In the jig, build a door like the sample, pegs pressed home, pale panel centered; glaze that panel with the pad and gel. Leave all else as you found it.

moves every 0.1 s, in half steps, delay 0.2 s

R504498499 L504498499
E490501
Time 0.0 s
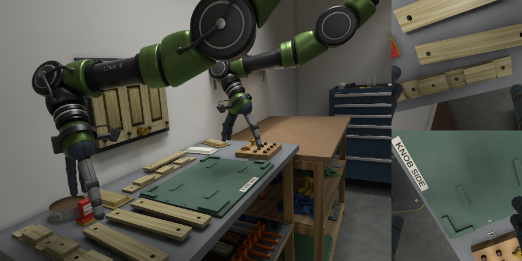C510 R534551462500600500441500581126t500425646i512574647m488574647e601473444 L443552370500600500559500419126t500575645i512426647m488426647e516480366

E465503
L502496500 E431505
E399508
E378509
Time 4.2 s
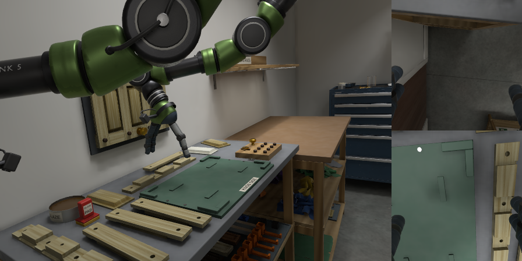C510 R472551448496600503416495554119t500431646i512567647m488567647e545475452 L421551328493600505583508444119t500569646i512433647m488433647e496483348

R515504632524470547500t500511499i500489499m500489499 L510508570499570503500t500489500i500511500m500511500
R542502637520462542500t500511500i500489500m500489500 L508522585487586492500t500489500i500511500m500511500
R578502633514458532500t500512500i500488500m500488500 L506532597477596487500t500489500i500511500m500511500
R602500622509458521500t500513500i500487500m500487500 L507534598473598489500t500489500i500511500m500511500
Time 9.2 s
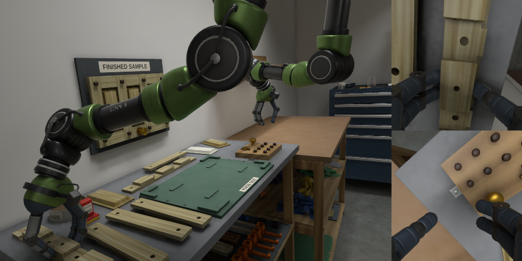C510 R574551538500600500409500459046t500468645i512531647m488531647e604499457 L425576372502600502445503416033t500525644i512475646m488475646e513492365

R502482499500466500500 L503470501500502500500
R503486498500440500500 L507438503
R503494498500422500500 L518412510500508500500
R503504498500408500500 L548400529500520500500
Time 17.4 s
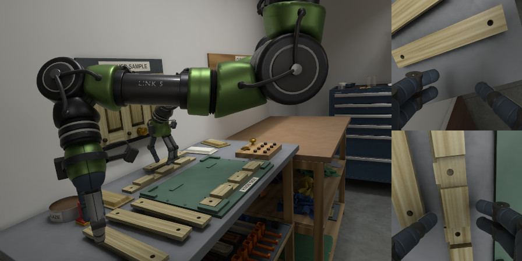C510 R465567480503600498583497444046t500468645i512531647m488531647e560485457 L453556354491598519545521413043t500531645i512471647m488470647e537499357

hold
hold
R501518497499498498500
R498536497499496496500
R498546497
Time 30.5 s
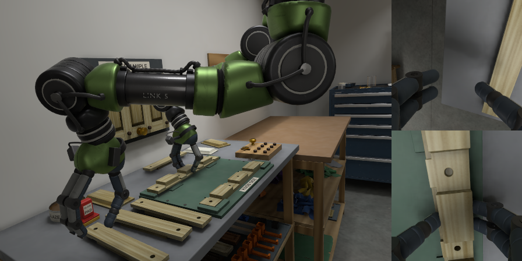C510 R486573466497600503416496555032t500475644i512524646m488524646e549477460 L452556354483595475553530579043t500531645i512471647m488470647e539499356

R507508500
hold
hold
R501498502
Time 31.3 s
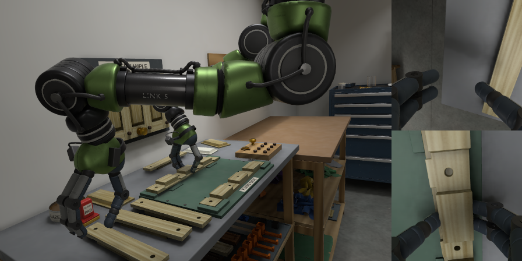C510 R486573466497600503416496555032t500475644i512524646m488524646e549477460 L452556354483595475553530579043t500531645i512471647m488470647e539499356

hold
R504488502
R506478501
R506478501
hold
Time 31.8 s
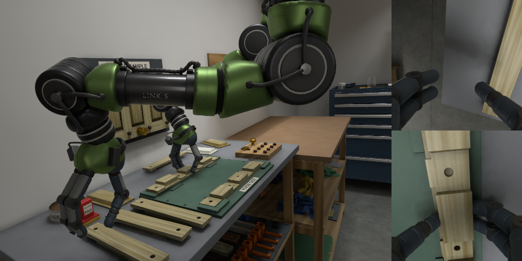C510 R486573466497600503416496555032t500475645i512524646m488524646e549477460 L452556354483595475553530579043t500531645i512471647m488470647e539499356

hold
hold
R504498499
hold
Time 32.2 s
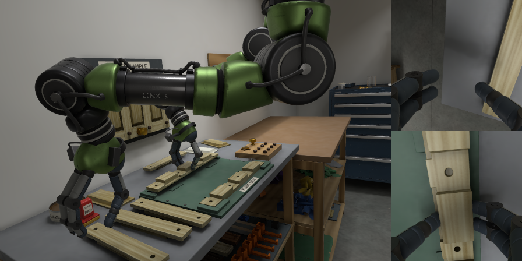C510 R486570467496600503416495555032t500475645i512524646m488524646e552479460 L452556354483595475553530579043t500531645i512471647m488470647e539499356

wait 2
R507500500498500501500
R511502498
R511504498
R506504498
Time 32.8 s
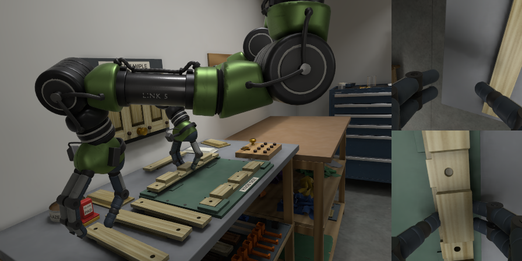C510 R487571466496600502416496555032t500475645i512524646m488524646e553480459 L452556354483595475553530579043t500531645i512471647m488470647e539499356

R503506498
R499506496
R497506495
R496504501
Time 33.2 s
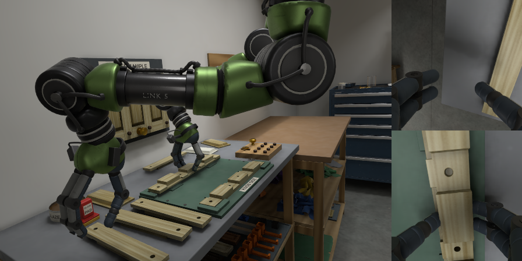C510 R487572466496600502416496555032t500475645i512524646m488524646e553480459 L452556354483595475553530579043t500531645i512471647m488470647e539499356

R493500504
R493500507
R494502506
R497504502500500500500
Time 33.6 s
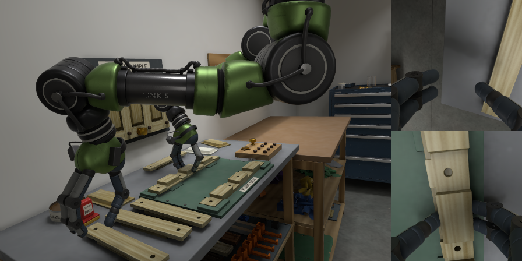C510 R486573466496600502416496555032t500475645i512523646m488524646e550478460 L452556354483595475553530579043t500531645i512471647m488470647e539499356

R502504499
R503504498
R503504498
hold
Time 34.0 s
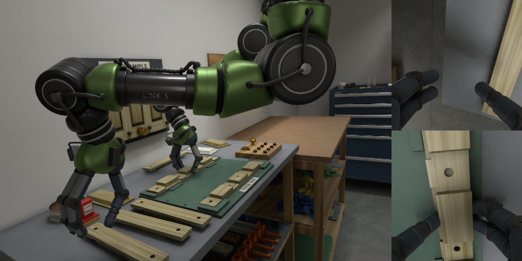C510 R486574467497600502416496555032t500475645i512524646m488523646e548476460 L452556354483595475553530579043t500531645i512471647m488470647e539499356

hold
R503500498
hold
hold
R503498501
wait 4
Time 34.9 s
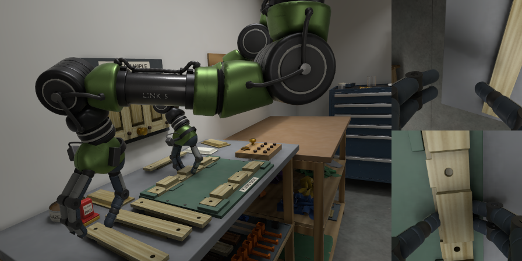C510 R486574467497600502416496555032t500475645i512524646m488523646e548476460 L452556354483595475553530579043t500531645i512471647m488470647e539499356

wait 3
Rt500525490i500478492m500479493 L498480518497500502500t500505500i500494500m500495500
Rt500508498i500493498m500494498 L490464543t500513500i500486500m500487500
Rt500499500i500501500m500501500 L478458584502500499500
Rt500498500i500502500m500502500 L467470617510500493500
Rt500497500i500503500m500503500 L458480640517500489500
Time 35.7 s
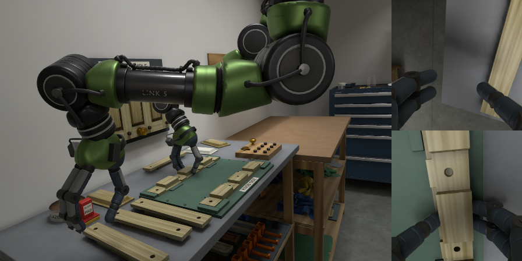C510 R486574467497600502416496555032t500474645i512524646m488524646e548476460 L451553357483595474553531579053t500536645i512466647m488466647e538499356

R503496501501500502500 L455486647520500487500i500499500
R504484499505500508500t500498500i500502500m500502500 L456486648520500487500
R507468500510502515500 L458486647518500491500
R524448515513520520500 L460486646516500492500
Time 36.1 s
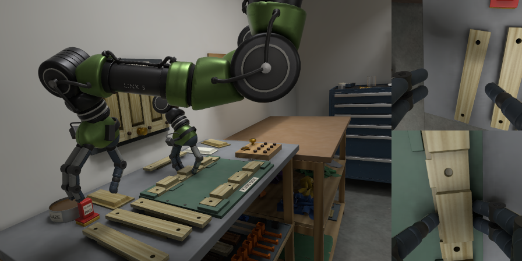C510 R486574467496600502416495555040t500470645i512527646m488527646e550478460 L443549382489598482554521581069t500544645i512457647m488457647e523496362

R542432535516542521500i500501500m500501500 L460486646516500492500
R565434558512568514500i500502500 L458486647516500492500
R577446574506586506500m500502500 L459488645514500493500
R583456587500596500500 L464490624513500494500
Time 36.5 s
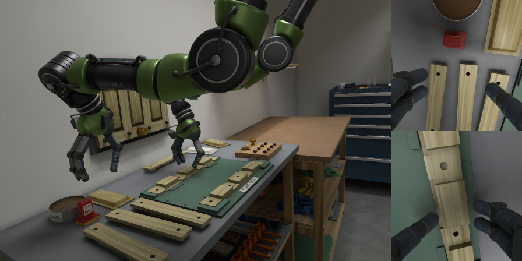C510 R490565470486598512426482565041t500470645i512528646m488528646e570491457 L436547408495600491555510583069t500544645i512457647m488457647e509490371

R588460593493600497500 L472492595511500495500
R593460597489598498500 L484494556
R596458599483596497500
R600456602478592500500
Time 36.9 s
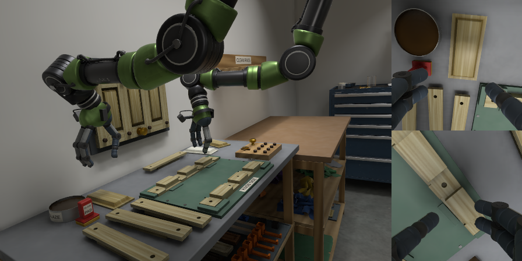C510 R502557483493598518466481592043t500470645i512530646m488530646e581495459 L430546428499600497555503583069t500544645i512457647m488457647e500483378

R601454603476588504500
R602456605482582505500
R601456606488578503500
R600458604494572502500
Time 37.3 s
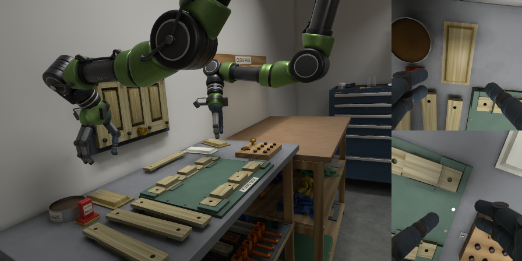C510 R521549503500600505528495596043t500470645i512530646m488530646e594497462 L429545431499600499555501583069t500544645i512457647m488457647e498481380

R600458604498568501500
R600458602500562500500
R600456602502556499500
R599456600502552499500
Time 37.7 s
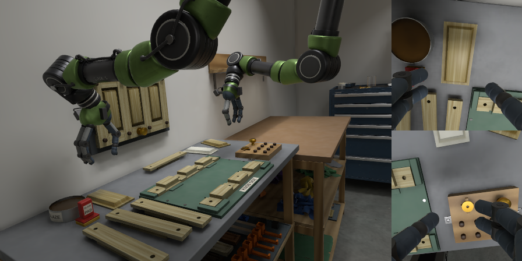C510 R539542522500600500566500575043t500470645i512530646m488530646e599498464 L429546431499600499555501583069t500544645i512457647m488457647e498481380

R595458598502546499500
R580464582500536500500
R562472562500526500500
R537484535502516499500
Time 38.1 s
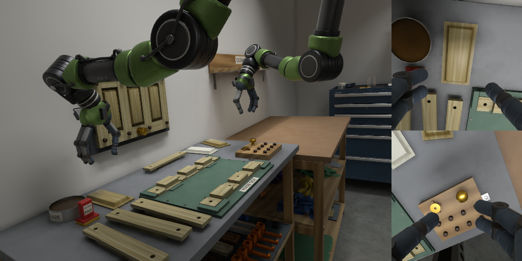C510 R554535537500600500585500553043t500470645i512530646m488530646e601497468 L429545431499600499555501583069t500544645i512457647m488457647e498481380

R517492515
hold
hold
hold
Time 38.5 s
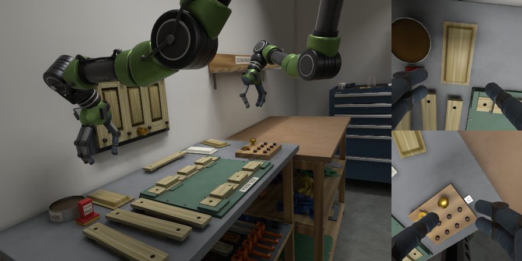C510 R562532546500600500591500542043t500470645i512530646m488530646e602496472 L429545431499600499555501583069t500544645i512457647m488457647e498481380

hold
hold
R501498497
R499498496 L502498496
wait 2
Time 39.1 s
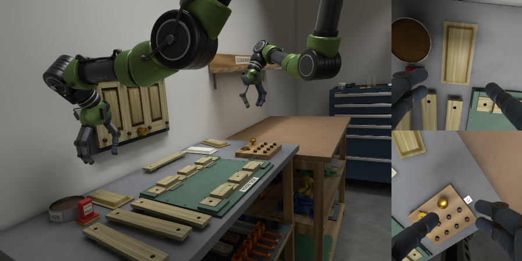C510 R562532546500600501591500542043t500470645i512530646m488530646e602496472 L429545431499600499555501583069t500544645i512457647m488457647e498481380

hold
hold
R502506499e498506504 L502506499e497504502
R502520499e498520504 L502520499e497518502
R502538499e498536504 L502538499e497534502
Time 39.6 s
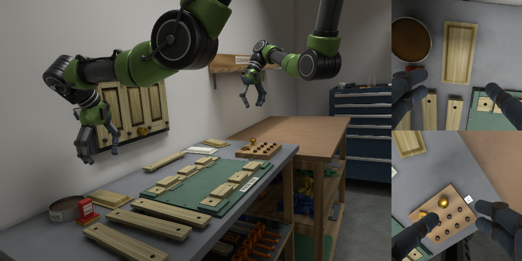C510 R561532545500600501591500543043t500470645i512530646m488530646e602496472 L429545431499600499555501583069t500544645i512457647m488457647e498482380

R501554497e499548503 L502554499e495544503
R501560497e498552501 L501560497e495548503
R501560497e498552501 L501558497e497548502
R502552499e499550503 L501550497e497548502
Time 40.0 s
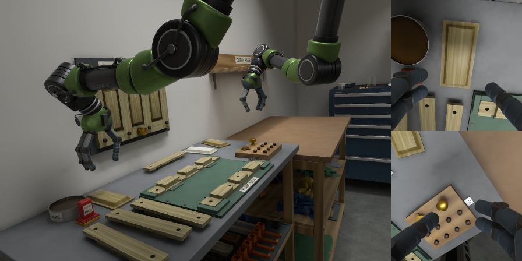C510 R561539546500600501591500542043t500470645i512530646m488530646e602504472 L429553431499600499555501583069t500544645i512457647m488457647e498489380

R502548499e498550504 L502548499e497548502
R503546498e498550504 L503548498e497548502
R501548497e498550504 L503548498e497548502
R501542497e498548504 L502542499e498548501
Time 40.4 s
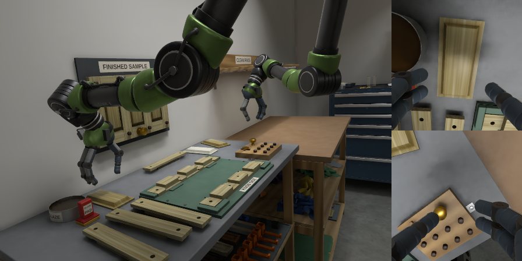C510 R561548546500600501591500542043t500470645i512530646m488530646e602510472 L429561431499600499555501583069t500544645i512457647m488457647e498495380

R501528497e497542507 L502528499e498542501
hold
hold
hold
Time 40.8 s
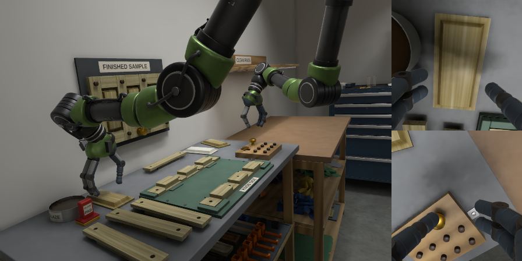C510 R561556545500600501590500543043t500470645i512530646m488530646e602520472 L429569431499600499555501583069t500544645i512457647m488457647e499506380

hold
L501500497
hold
L497508499
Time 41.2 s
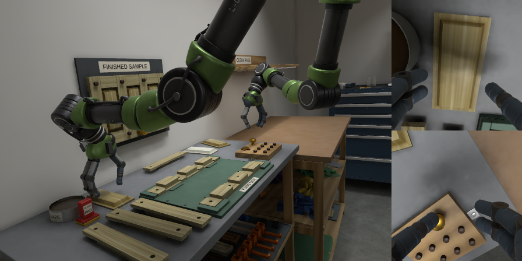C510 R561556545500600501590500543043t500470645i512530646m488530646e602520472 L430569431499600499555501583069t500544645i512457647m488457647e499506380

L493524504
L492536505499498498500
L495538503
L498528501
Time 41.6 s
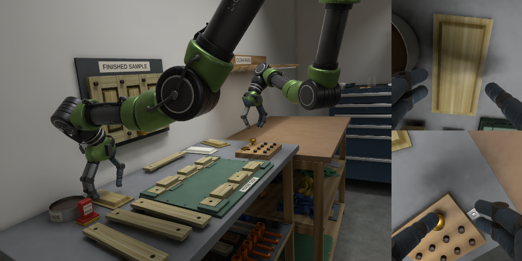C510 R561556545500600501591500543043t500470645i512530646m488530646e602520472 L428573431499600499555501583069t500544645i512457647m488457647e497504381

hold
hold
hold
Lt500496500i500504500m500504500
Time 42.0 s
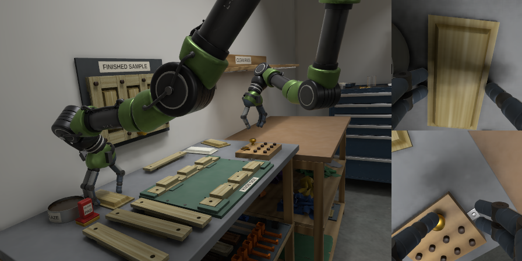C510 R561556545500600501591500543043t500470645i512530646m488530646e602520472 L428576432500600499555501584069t500544645i512457647m488457647e495503381

Lt500488500i500512500m500512500
Lt500488500i500512500m500512500
Lt500493499i500505499m500505499
Lt500494499i500505499m500505499
Lt500494499
